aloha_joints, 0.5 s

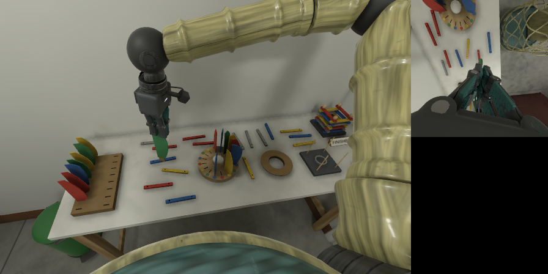R joints 119 34 77 124 -69 -75 27, 545 7 340, 3 9 -100, -86 51 2, 2. Torso joints 660. Base. Camera 128 -22 729, 66 -18 -73, -26 -97 0
[2.074, 0.595, 1.345, 2.172, -1.212, -1.312, 0.472, 0.02, 0.660, 0.000, 0.000, 0.000]

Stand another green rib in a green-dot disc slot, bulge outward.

[2.137, 0.936, 1.265, 2.281, -1.257, -1.413, 0.472, 0.00, 0.660, 0.000, 0.000, 0.000]
